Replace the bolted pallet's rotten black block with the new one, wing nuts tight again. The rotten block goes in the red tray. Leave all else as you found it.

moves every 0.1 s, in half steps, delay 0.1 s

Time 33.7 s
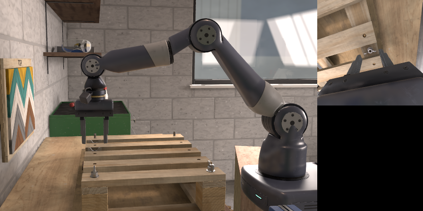C507 R452558515499600500401499486053e534478522

R518486411500562500500
R522494401500570500500
R522498399500572500500
R522498397498574500500
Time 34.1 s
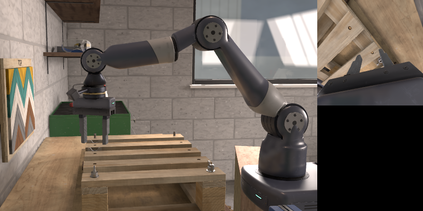C507 R455556497499600501404499529053e536478516

R522498397498574502500
R520498399500572502500
R520498397500572500500
R522500397498572500500
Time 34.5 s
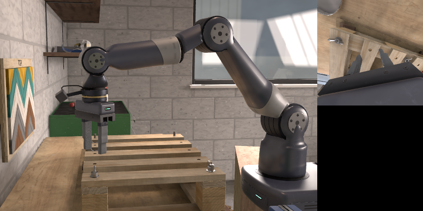C507 R459556474499600501433498574053e537479505

R520500401498570500500
R518502409498568500500
R515512433498550502500
R509524470498524502500
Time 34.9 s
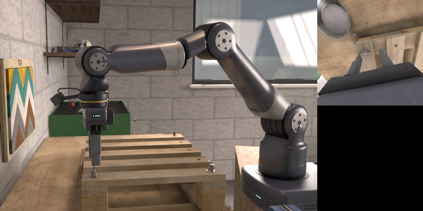C507 R463557453499600501477499597053e537484495

R504528496
R500526504
R502516504
R502506504
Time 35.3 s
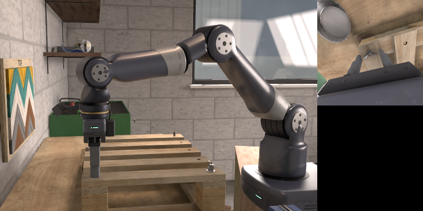C507 R464563451499600500483499599053e536486493

hold
hold
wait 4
R500498502500500500475
R498500502
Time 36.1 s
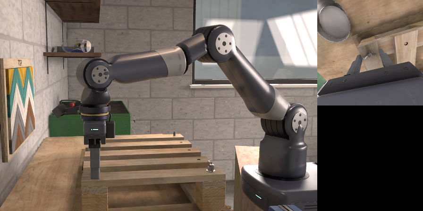C507 R463563451499600500483499598051e536486493

R498500502
hold
hold
R500498504500492500500
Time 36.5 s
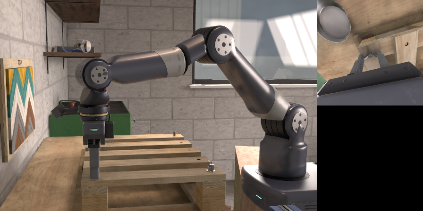C507 R463563451499600500483500598040e536487492

R500498504500460500500
R500498504500426500500
R500498504500410500500
R500498504500412500500
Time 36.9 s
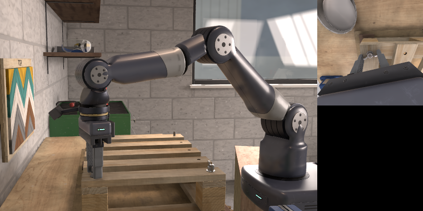C507 R463563451499600500449499586040e536487492

R500498504500444500500
R500498504500478500500
hold
hold
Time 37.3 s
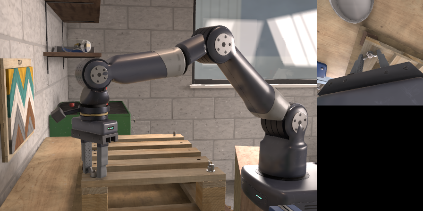C507 R463563451499600500423499564040e536487493

R500498504500500500513
hold
hold
hold
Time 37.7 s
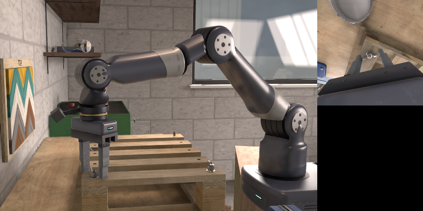C507 R463563452499600500423499564053e536487493

R504498502
R513496511
R521492517
R524490509
R520494493
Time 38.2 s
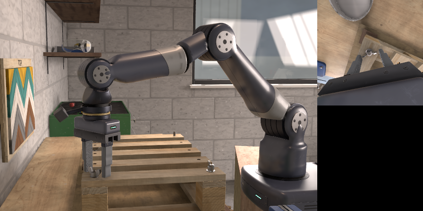C507 R465563453499600500423499564053e537484494

R497496472500496500500
R476496455500492500500
R486498449500490500500
R510500456500490502500
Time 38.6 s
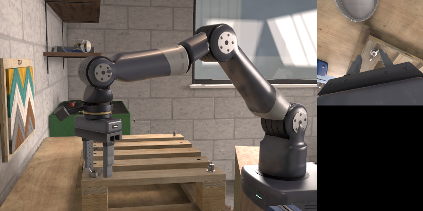C507 R465562448499600500421499562053e536487491

R535498474498490502500
R548498496498490500500
R551498526500490500500
R544498550500492500500
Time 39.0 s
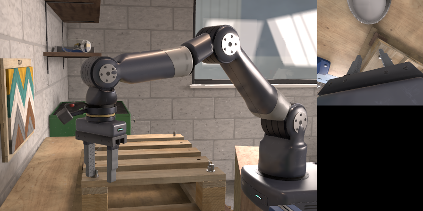C507 R470562442498600500417499555054e539485488

R519496561500492498500
R490498554500492498500
R467500533500490500500
R456500512500490500500
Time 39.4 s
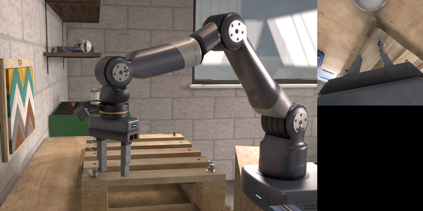C507 R474562452499600500413499550053e543478494

R457498480500492500500
R468498455500492500500
R494498446500490502500
R520498457500490502500
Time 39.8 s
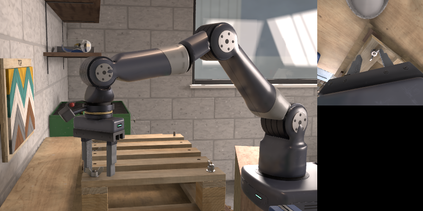C507 R465562449499600500410499544053e537486491

R543498480500490500500
R550498506500490500500
R546498536500490500500
R531498561500490500500
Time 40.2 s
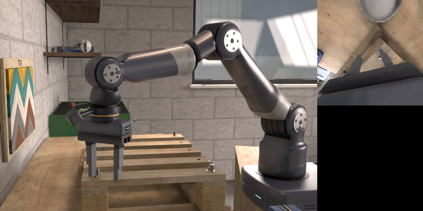C507 R473562444498600500407498536054e543480491

R505498564500490498500
R480496549500492498500
R463498524500492500500
R456498502500492500500
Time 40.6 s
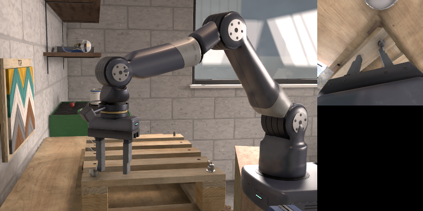C507 R473562454499600499404499529053e543478496

R463498472500492500500
R480500447500490500500
R508500446500490502500
R530498463500490502500
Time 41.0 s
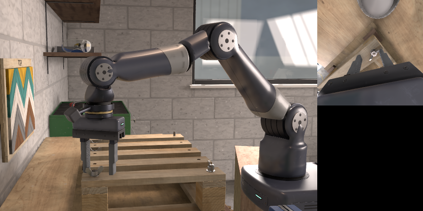C507 R466562449499600500403500523053e537485492

R546496490500490500500
R549498516500490500500
R538498544500490500500
R519498565500490500500
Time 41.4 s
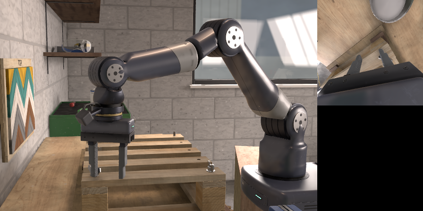C507 R473562445499600500401499515054e542481491

R491498562500492498500
R470498543500492500500
R457498514500492500500
R458498490500492500500
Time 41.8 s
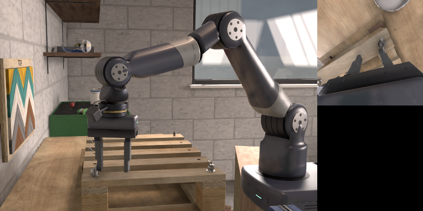C507 R473562456499600500400499508053e543477497

R470498463500490500500
R492500444500490502500
R518498449500490502500
R539498470500490500500
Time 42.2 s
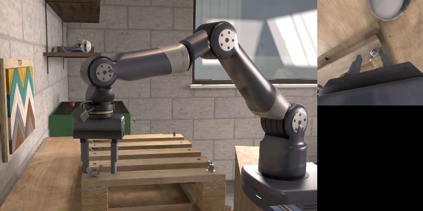C507 R466562450499600500400499501053e538484492

R548498500500490500500
R545498524500490500500
R528498551500490500500
R505498568500490500500
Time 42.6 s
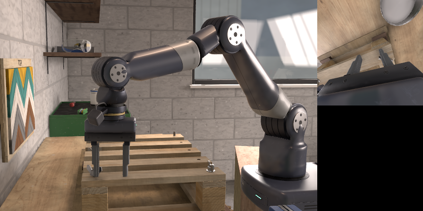C507 R475562449498600500400498493054e544477494

R478498559500492498500
R461498534500492500500
R456500504500492500500
R459498486500492500500
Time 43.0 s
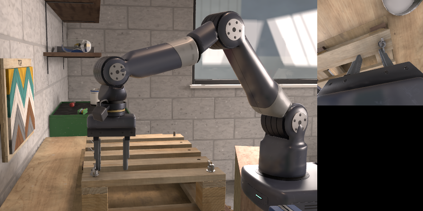C507 R470562458499600500401499485053e541479497

R469498481
R481498485500498502500
R489498482500496502500
R495498478500492500500
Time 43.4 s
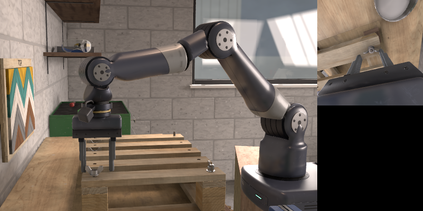C507 R464562455499600500402499482053e537484495

R497498486
hold
R502498502
hold
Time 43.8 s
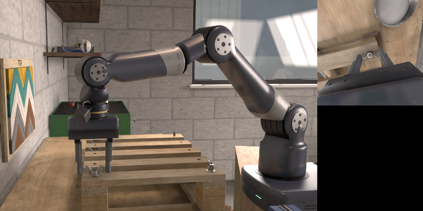C507 R463562452499600500402499479053e536486493

R502500502500500500475
hold
hold
hold
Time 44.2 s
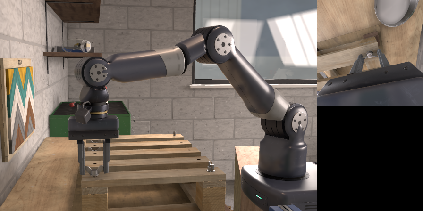C507 R463562451499600500402499479041e536487493

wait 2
R502496502
R502490502
R502484502
hold
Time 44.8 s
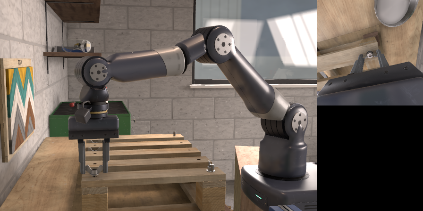C507 R463562451499600500402499479040e536486493

hold
hold
R502480502
R500466508
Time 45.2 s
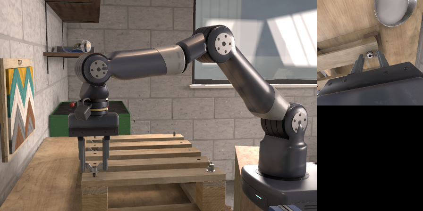C507 R463561451499600500402499479040e536486493

R496470540
R489484577
R486492597
R484496599
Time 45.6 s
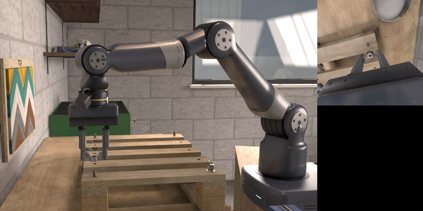C507 R461555462499600500402499479040e537481500

R484498601500498500500
R486500601
R488512589
R489524573
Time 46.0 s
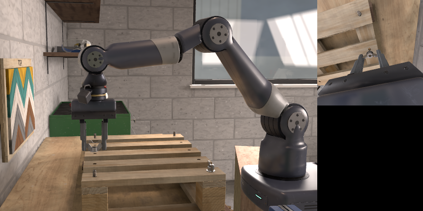C507 R458555481499600499402499478040e537479507

R494542544
R501554516
R502544502
R502524500
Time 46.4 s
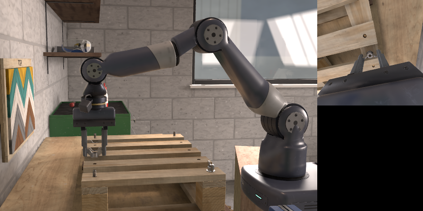C507 R456564491499600500402499478040e535480511

R502508500
hold
hold
R502498502500500500513
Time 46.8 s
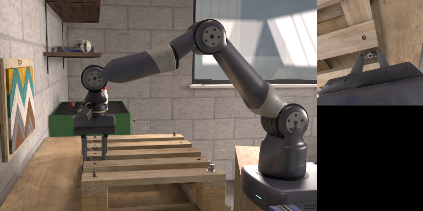C507 R456568490499600500402499478040e534481511

hold
hold
hold
R502496502
R502478502
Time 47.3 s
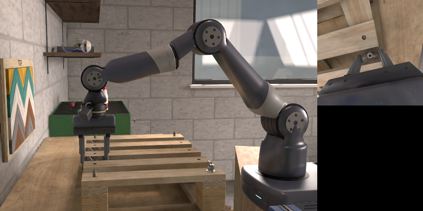C507 R456568490499600500402499478053e534481511

R502460502
R502452502
R508456498500504500500
R541468486500524500500
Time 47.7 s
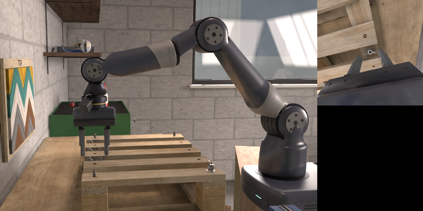C507 R456561491499600500402499478053e535479512

R579482475500546500500
R601490468500558502500
R605496466500562500500
R607498463498564500500
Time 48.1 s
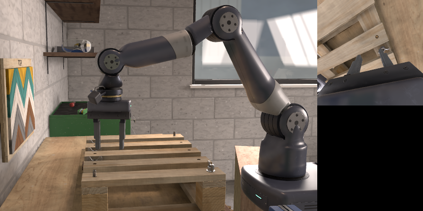C507 R470556486498600500400498507053e547470511

R605500466498564500500
R607498465500564500500
R605498466500564498500
R605498466498564498500
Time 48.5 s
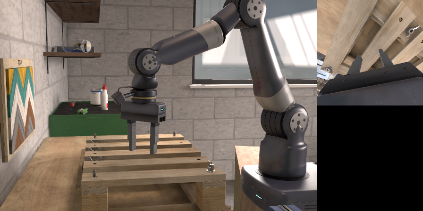C507 R492557478498600500414498552053e562461511

R603498466498564500500
R605498466500564500500
R605500466500562500500
R599502468498560500500
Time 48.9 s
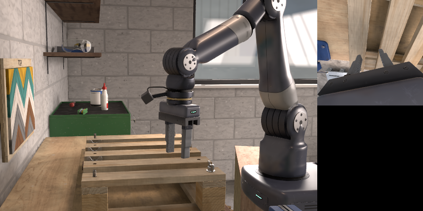C507 R515556470498600500448498585053e576456512

R585506472498554498500
R551518484500532498500
R516530495
R500530500498502498500
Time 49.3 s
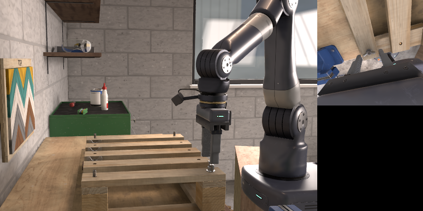C507 R533559464498600501482498598053e583454513

R498524502
R500512502500500500500
hold
hold
